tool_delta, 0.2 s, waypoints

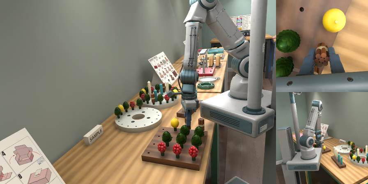R 183 475 908, -8 100 0, 1 0 100, 25. Base. Camera 559, -4 31 95, 99 12 0

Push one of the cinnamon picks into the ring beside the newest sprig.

R502501485500500501475 B500500499
